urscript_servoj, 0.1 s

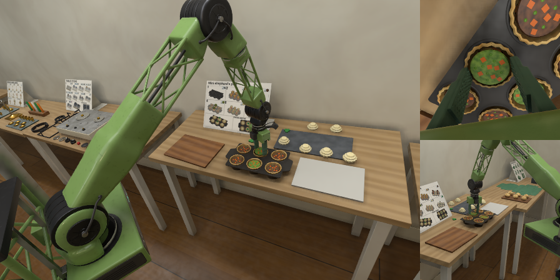R joints -11 54 106 0 20 16, 833 149 49, 0 0 -100, -9 -100 0, 59. Torso joints 816. Base. Camera 264 -588 822, 32 75 -58, 85 -50 -18
servoj([-0.1898, 0.9383, 1.8489, 0.0042, 0.3551, 0.2763])
rq_move(111)
set_torso([0.816])
set_base([0.000, 0.000, 0.0000])

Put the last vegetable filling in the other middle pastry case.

rq_move(81)
